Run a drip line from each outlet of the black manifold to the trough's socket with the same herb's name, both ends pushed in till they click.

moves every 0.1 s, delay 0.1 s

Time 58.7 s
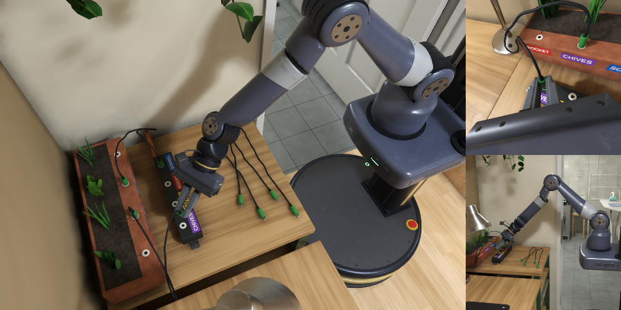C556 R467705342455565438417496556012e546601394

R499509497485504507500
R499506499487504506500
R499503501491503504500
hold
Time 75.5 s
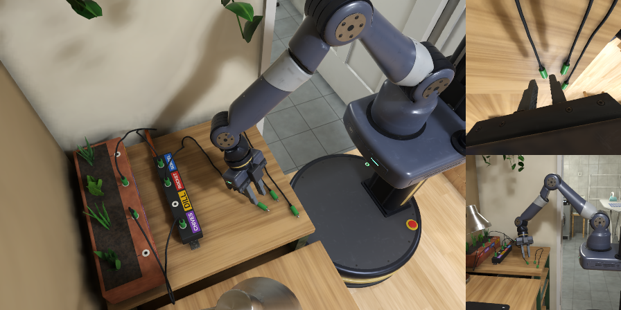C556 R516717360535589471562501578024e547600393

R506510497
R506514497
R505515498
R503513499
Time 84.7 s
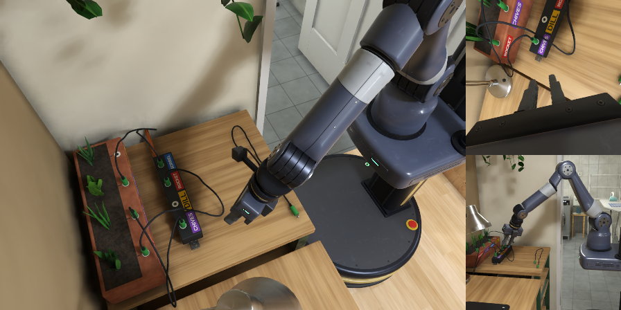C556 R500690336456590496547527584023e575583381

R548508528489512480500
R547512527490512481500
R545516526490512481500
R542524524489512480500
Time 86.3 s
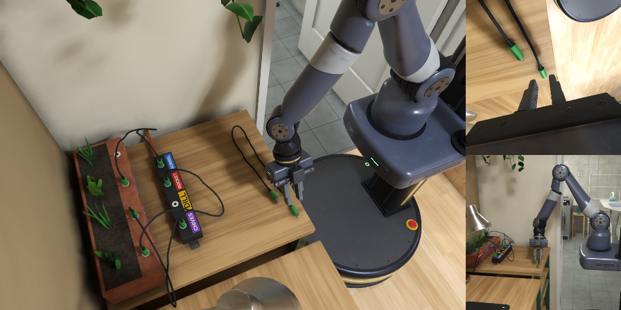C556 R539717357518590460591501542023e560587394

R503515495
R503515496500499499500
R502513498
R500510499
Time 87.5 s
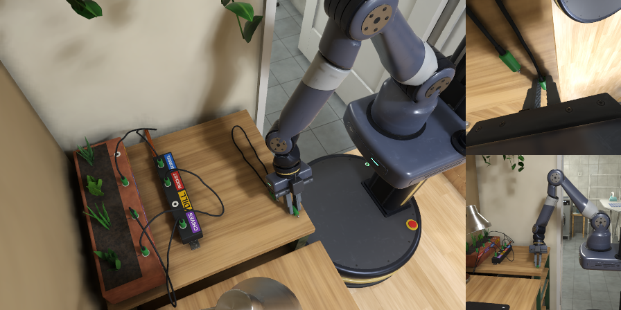C556 R540726355519590460590500543012e554594389

hold
R500487500502498504500
R498472500505495508500
R494459501508493512500
R490452501510492514500
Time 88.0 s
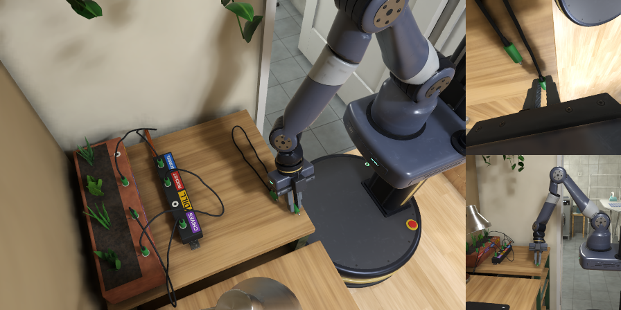C556 R539719355514593466588505547012e565585391

R483451501510492515500
R475454501510492515500
R467460501510491514500
R460465501510491515500
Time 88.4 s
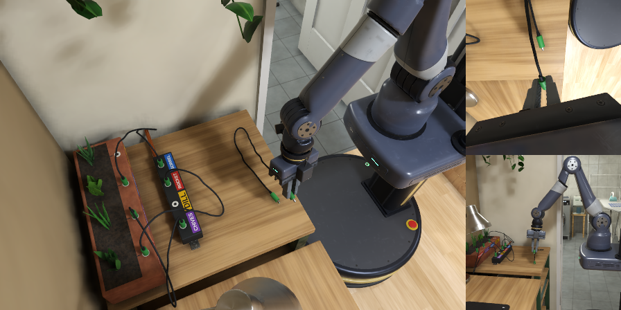C556 R532701355498598479581514557012e578576394

R455475502510492515500
R451482501510492515500
R448489501510491515500
R448494502510491515500
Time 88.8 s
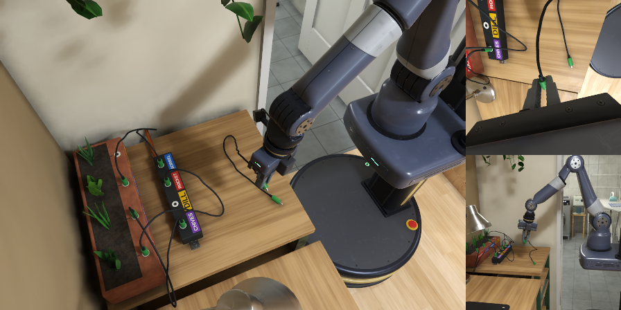C556 R513688355478597492568521570012e580576394

R447497502510491516500
R447500501510492516500
R447502501510492515500
R447502502510491515500
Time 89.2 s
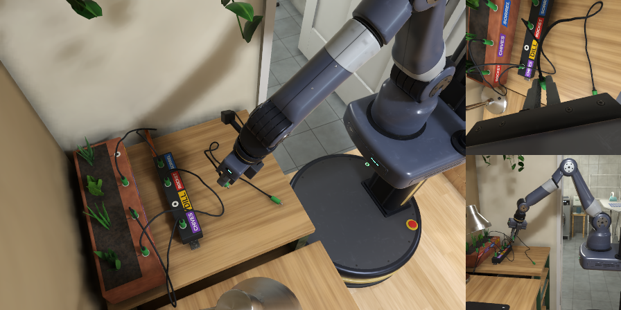C556 R490687356457590503554523581012e572581389

R447503502510491516500
R449507502510491516500
R460519502510491515500
R472530502510491515500
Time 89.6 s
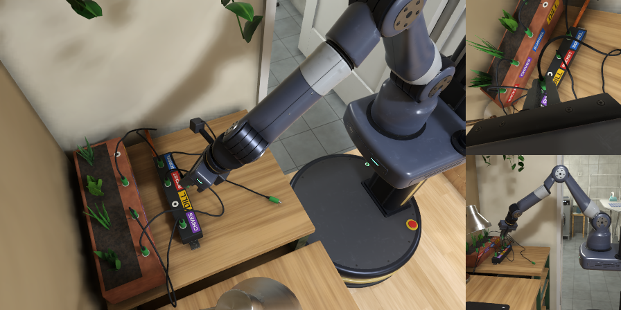C556 R467688356438578509538520590012e561590384

R486535501510492515500
R497536501510492514500
R502530501510491514500
R502523501509491514500
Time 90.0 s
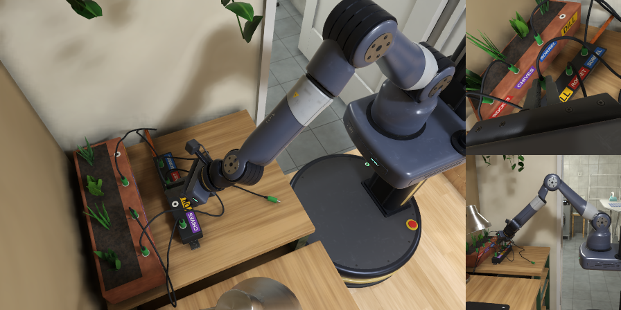C556 R459702357422561511524512596012e553601378

R501515500508492513500
R501509500507494511500
R501504500504496507500
hold
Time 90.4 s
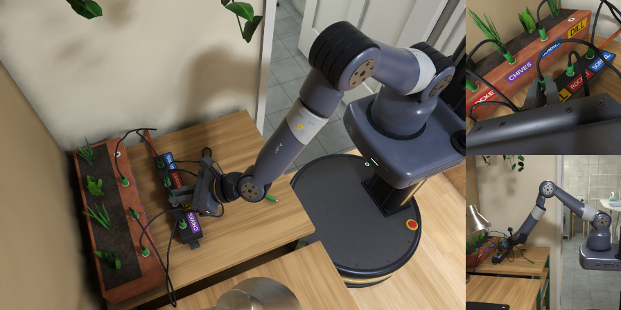C556 R459709356411544509511503599012e548610374

hold
hold
R501502501
R501506501
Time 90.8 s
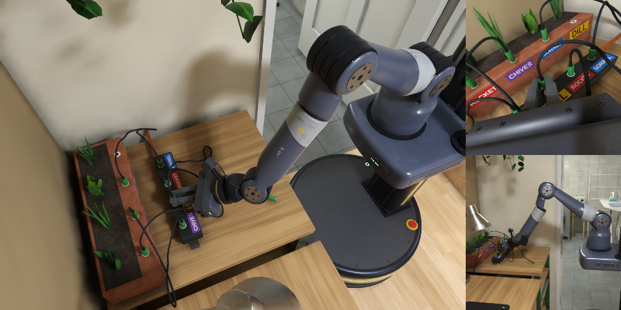C556 R460710356409542508509502600012e548611374

R501508501
R501507501
R501507501
R502510501
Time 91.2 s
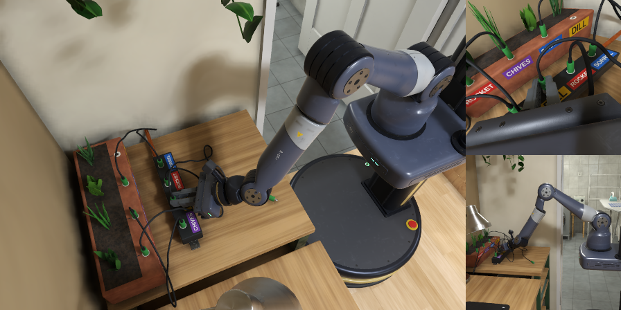C556 R460712356409541508510502600012e547613373

R502514501
R501513501
R501512501
R501511502
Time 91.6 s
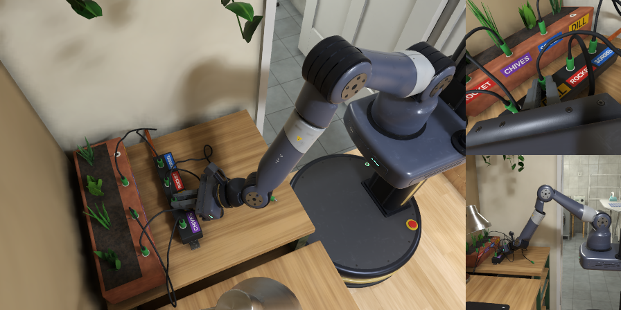C556 R460714356409540508510502600012e546616372

R501512502
hold
hold
R501506501
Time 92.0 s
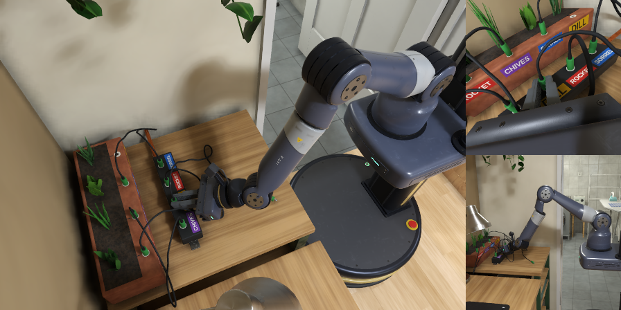C556 R460714356408539508509502600012e545616372

R500502501
R500501501
R500500501500500498512
hold
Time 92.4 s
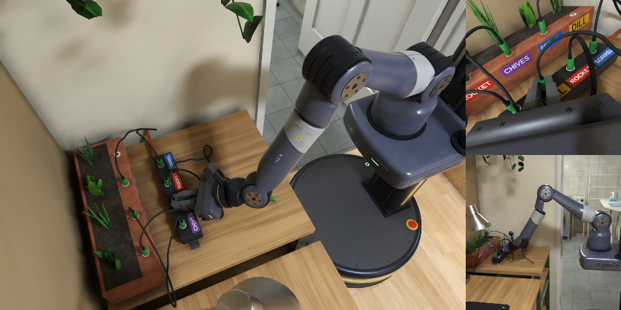C556 R460714356409541508510502600012e546615372

hold
hold
hold
hold
R510495501498501494500
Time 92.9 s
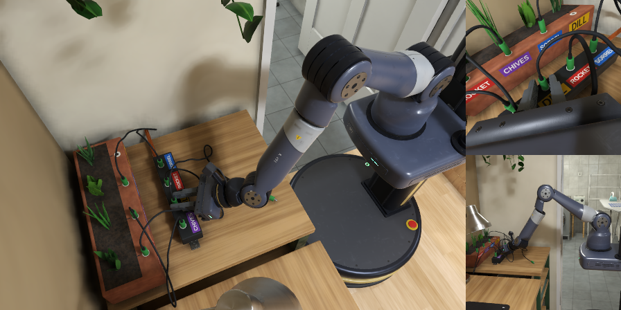C556 R460715356410542508510502600024e546615373

R521491501496502487500
R531487501494504481500
R537488502494505477500
R536489503494504478500
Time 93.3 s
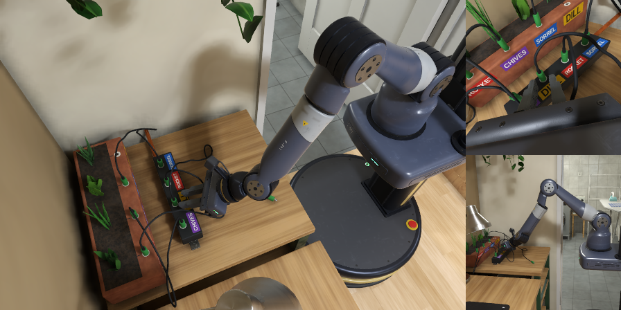C556 R468712356418557508513505599024e551605375

R532491503494503480500
R530492504494503481500
R532493506495504480500
R533494507495504480500
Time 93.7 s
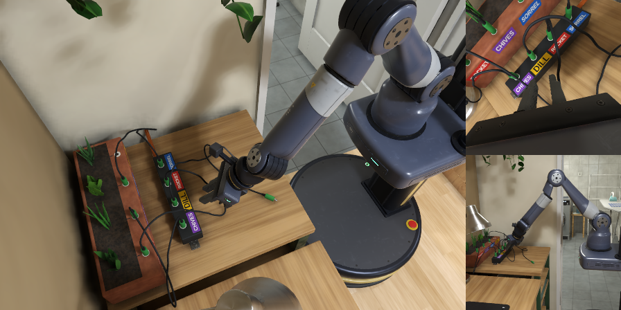C556 R482708357440579506521509598024e560593381

R535495507494504478500
R539496509493505476500
R541498510493505474500
R542500511493504473500
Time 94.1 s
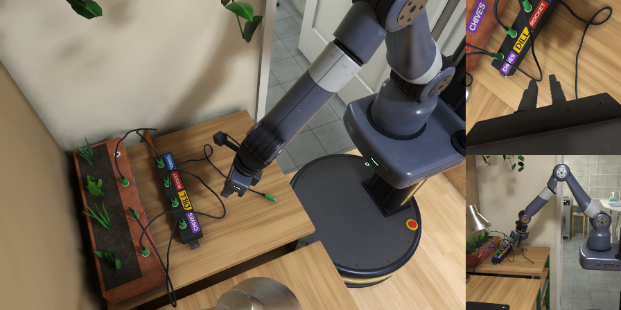C556 R499705361472596500531509595024e565585389

R541504511492504474500
R541509511492505474500
R535516509493505473500
R526521507493505474500
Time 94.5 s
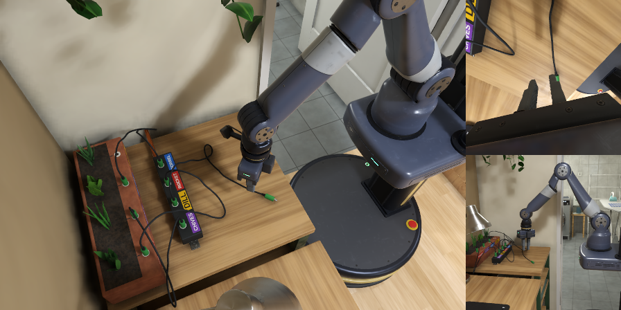C556 R514707364504599491539507592024e563586393

R516522505494504477500
R508519503495503482500
R503512501497502489500
hold
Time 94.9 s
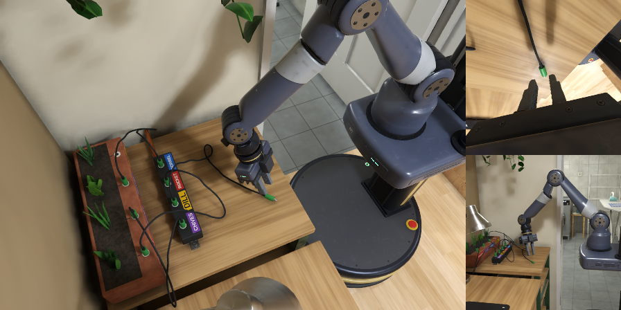C556 R521716366535592481545501589024e550596394

R501500501500500499500
R501499501
hold
R502503499
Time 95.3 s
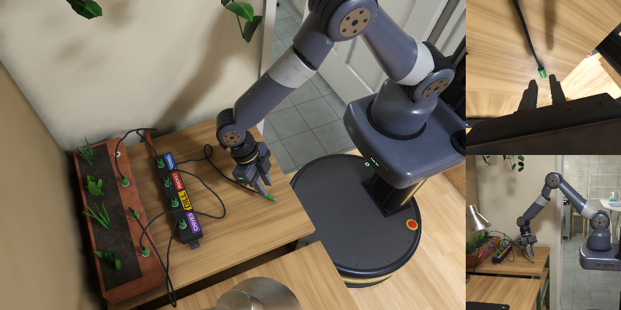C556 R521717366539590480546500589024e548598394

R505509498500501500500
R506514498
R505516499500501500500
R503514499
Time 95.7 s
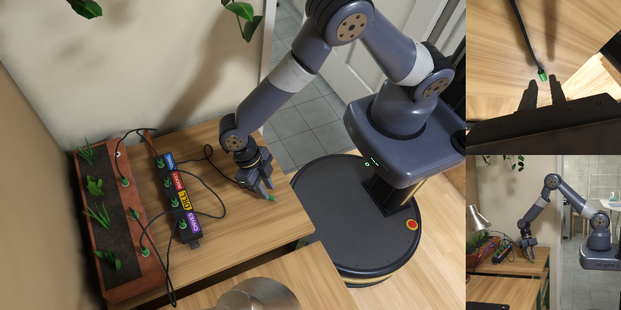C556 R523723365539590479547500588024e546601393

R503511500500501500500
R501507500
R501504500
hold
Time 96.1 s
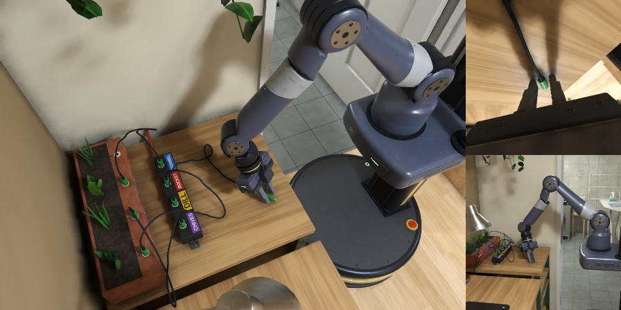C556 R523726365539590479548500588024e545603392

R501500501
R501500501499500500476
hold
R500500500500500500500
hold
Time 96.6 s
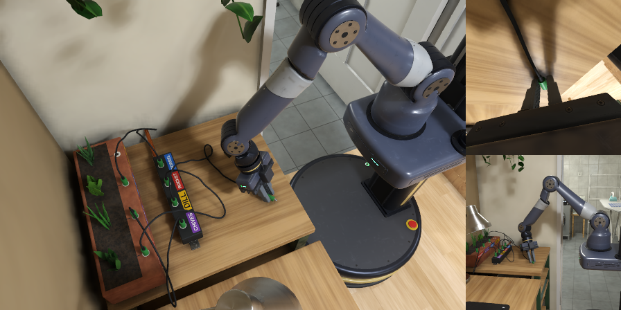C556 R523726365539590478548501588013e545603393

hold
hold
R500487501501500503500
R499472501503500507500
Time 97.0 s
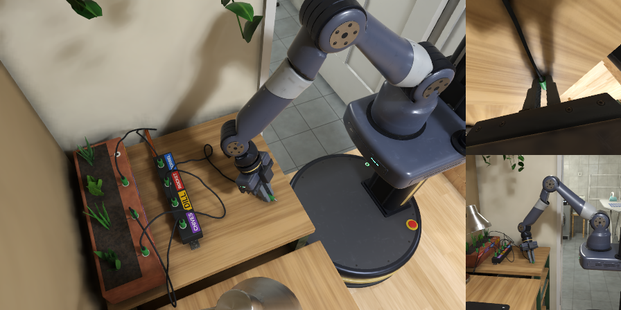C556 R523726365539590479548500588012e545603392

R497458501504499510500
R494452502505499512500
R488448504506499513500
R482450505506499513500
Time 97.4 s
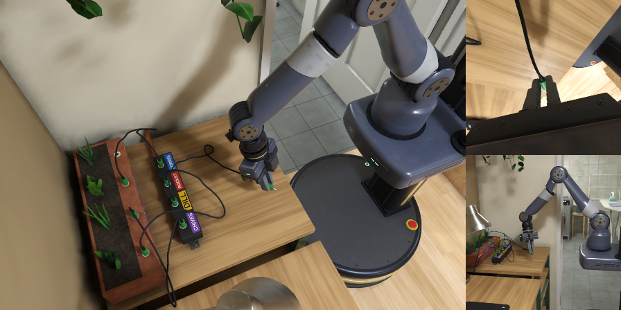C556 R521708366524596485547502588012e557590394

R476454506505498512500
R471458507505498512500
R464462508506499513500
R459468509506499513500
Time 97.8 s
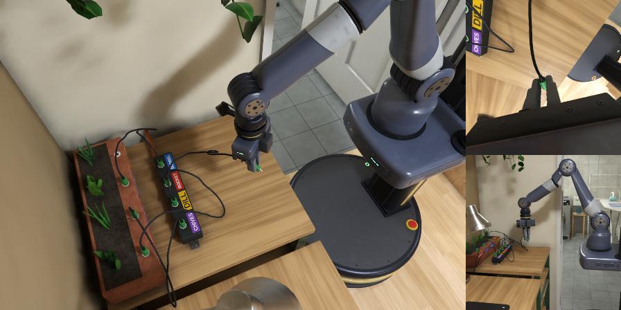C556 R510688368506600493544503590012e569580397

R455474511505499513500
R453480511505499513500
R451486511506499513500
R450490511506499513500
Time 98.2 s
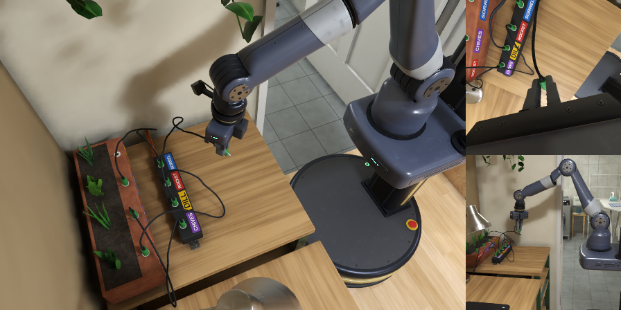C556 R490678373487599502542504590012e569580398

R449494512505499513500
R448497512505499514500
R449499512505499514500
R449500512506499514500
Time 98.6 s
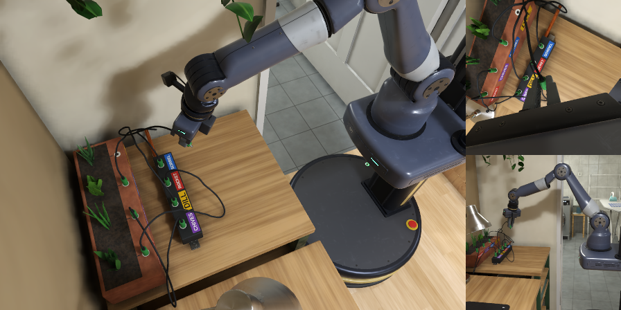C556 R468675377468594509540505591012e561586397

R448501512506499514500
R449501512505498513500
R449501512505498513500
R448502512505499514500
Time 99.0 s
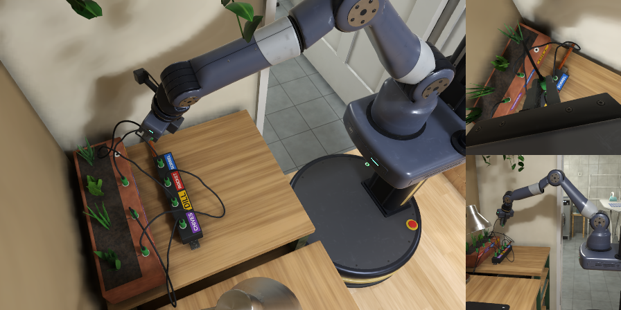C556 R442676383449584517537504593012e549597396

R449504512505499514500
R452507512506499513500
R461517510506499513500
R472528507505499514500
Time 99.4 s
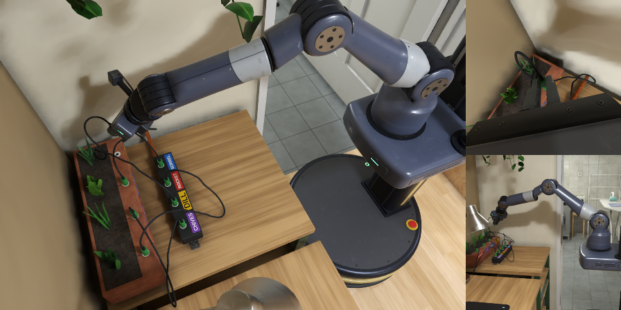C556 R422680388434571523536503593012e538611395

R487535505505498514500
R498536502505498513500
R503531500506499513500
R503522500506499513500
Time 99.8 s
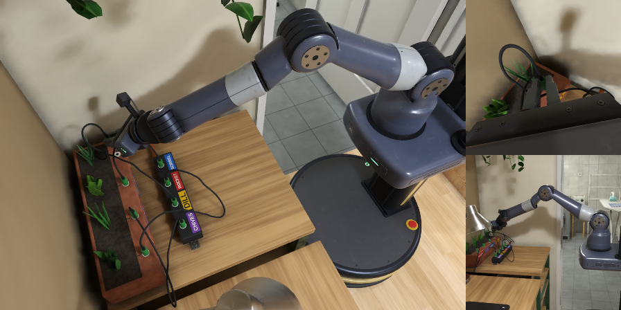C556 R418693390422557526534503594012e535617394

R503514500504499511500
R501507500503499508500
R501502500502499505500
hold
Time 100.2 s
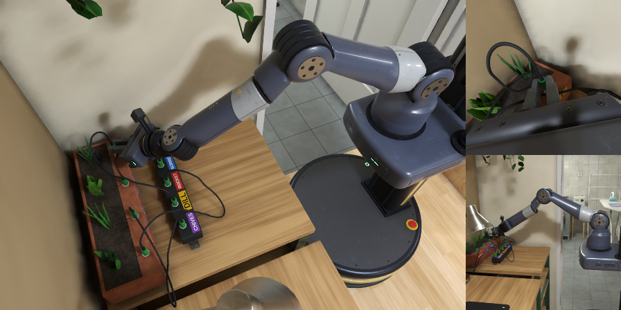C556 R419698389414544528532502595012e534622392

hold
hold
R501504501
R501508501
R501508501
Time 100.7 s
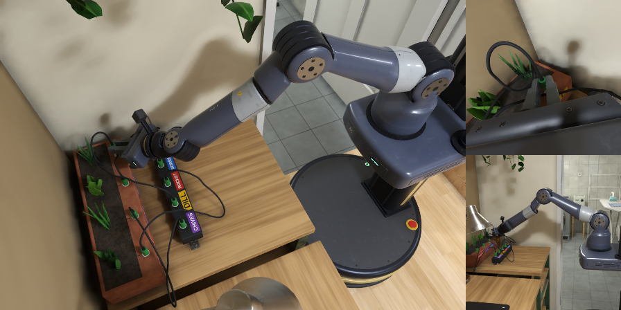C556 R419699389414543528532502595012e534622392

R501507501
R501507501
R501510501
R502514501
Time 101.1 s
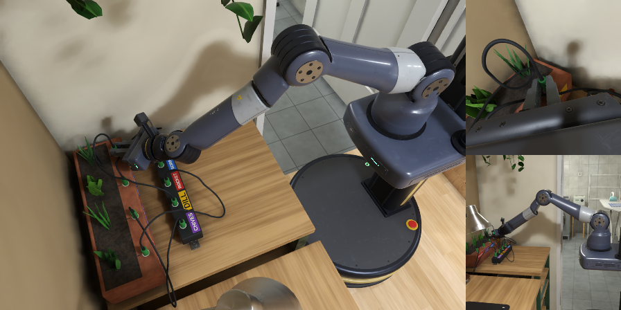C556 R419701389413541528532502595012e533624391

R502517501
R501518501
R501512501
hold
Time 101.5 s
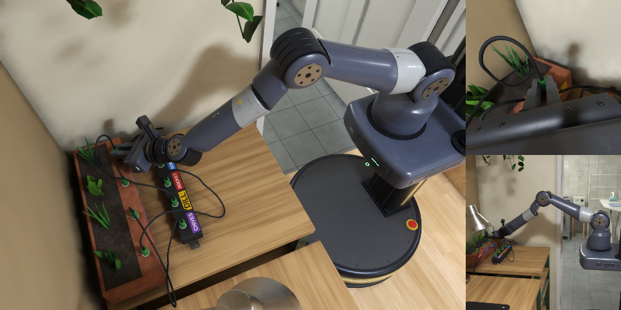C556 R419703389413541528532502595012e532626391

hold
R500508501
R500505501
R500504501
R500503501499500498511
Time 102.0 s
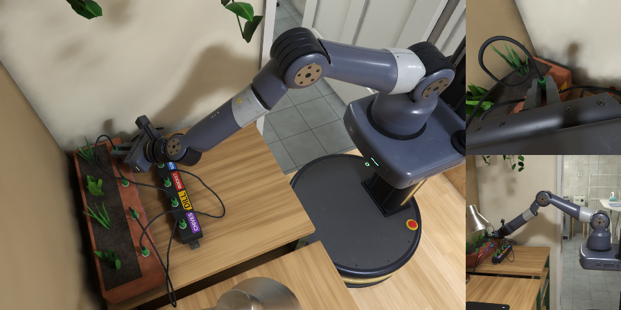C556 R419703389414542528532502595012e533625391

hold
R500501501500500500500
R501499501
hold
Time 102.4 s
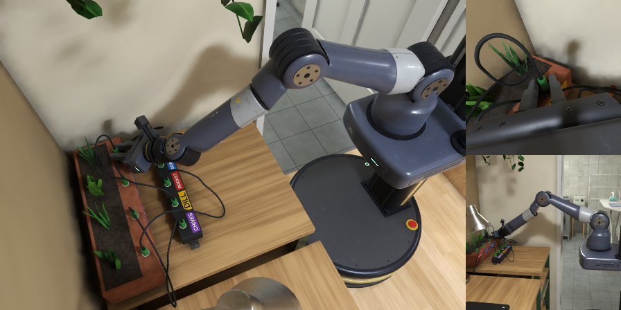C556 R419704389414543528532502595023e532626391

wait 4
R501500500
hold
hold
hold
R513492497499500498500
R526485494499500495500
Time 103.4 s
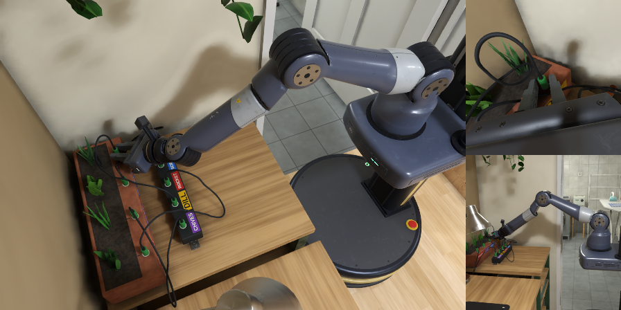C556 R419704389414543528532502595023e532626391

R538479494498500493500
R545479495497500492500
R550478497497500491500
R552480499498500491500
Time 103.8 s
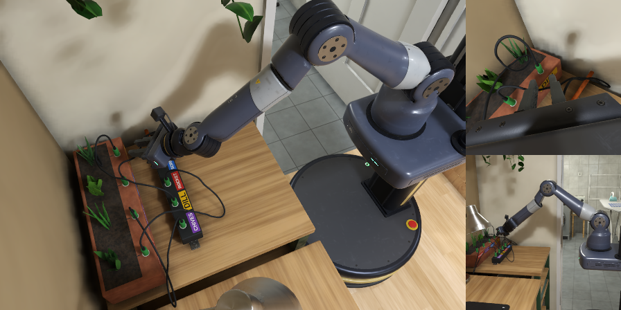C556 R436696386419553526532502595023e541609391

R552482501498500491500
R553483503497500491540
R553484505497500491540
R554485506497500490540
